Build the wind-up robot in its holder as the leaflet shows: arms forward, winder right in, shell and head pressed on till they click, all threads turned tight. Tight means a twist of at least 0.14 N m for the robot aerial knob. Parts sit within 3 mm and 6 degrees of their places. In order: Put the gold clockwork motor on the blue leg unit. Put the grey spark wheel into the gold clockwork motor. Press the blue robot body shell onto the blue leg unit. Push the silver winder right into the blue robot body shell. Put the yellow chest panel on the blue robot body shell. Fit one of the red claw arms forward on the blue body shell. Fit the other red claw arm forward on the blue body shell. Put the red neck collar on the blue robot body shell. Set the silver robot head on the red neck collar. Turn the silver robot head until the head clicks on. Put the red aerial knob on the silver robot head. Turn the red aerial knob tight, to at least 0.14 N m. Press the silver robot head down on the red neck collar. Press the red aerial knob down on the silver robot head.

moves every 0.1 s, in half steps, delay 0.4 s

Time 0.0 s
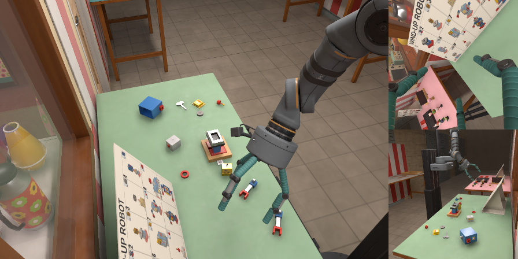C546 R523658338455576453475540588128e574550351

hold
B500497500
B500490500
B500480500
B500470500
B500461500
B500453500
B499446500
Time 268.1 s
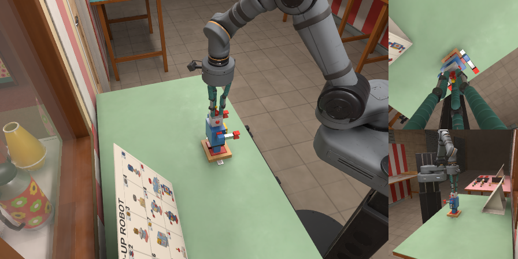C546 R516670439500600500470500595020e556561414

hold
hold
R500498500
hold
hold
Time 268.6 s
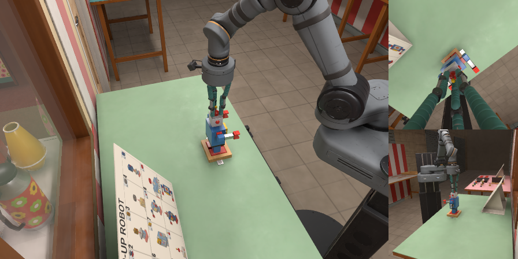C546 R516670439500600500471499596022e556561413

R500500500500494500500
R500500500500466500500e501504497
R500500500500434500500
R500500500500420500500
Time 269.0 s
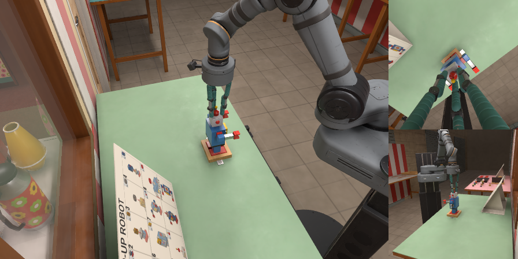C546 R516669439500600500471500596030e556560413

R500500500500418500500
R500500500500418500500
R500500500500416500500
R502500499500418500500
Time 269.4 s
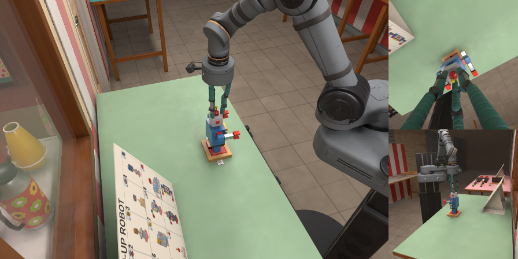C546 R516669439500600500441500581030e556561414

R500500500501424502500
R498500501501452502500
hold
hold
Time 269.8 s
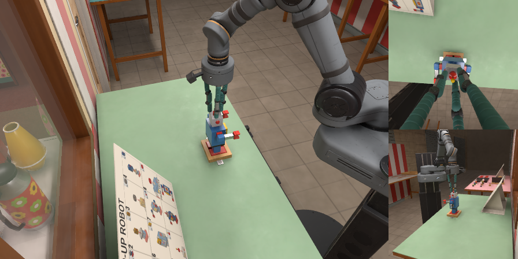C546 R516669439500600500405500531030e556559415

R500500500499500498470
hold
hold
hold
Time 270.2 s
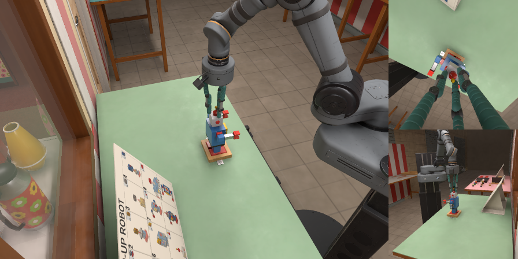C546 R516669439499600500400499502030e556559415

hold
R500500500
hold
hold
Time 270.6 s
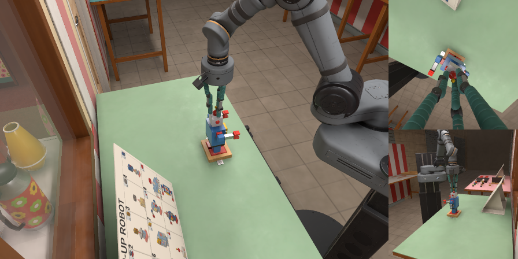C546 R516669439500600500400500502022e556559416

R500502500
R500506500
R500512500498506501500
R500512500498528501500
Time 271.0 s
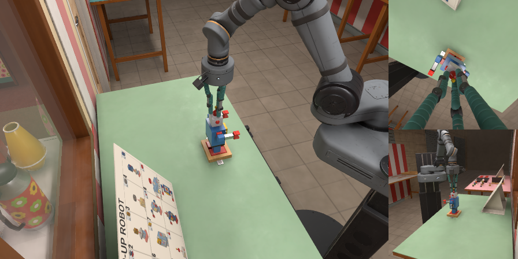C546 R516669439500600500400500502020e556559415

R500512500500550500500
R498512501499562498500
R498512501499562498500
R498502501500498500500
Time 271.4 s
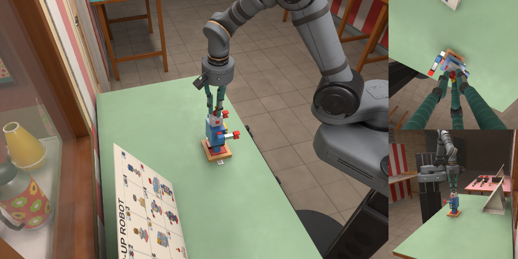C546 R516669439499600500400499506020e556559416

hold
hold
R498502501
hold
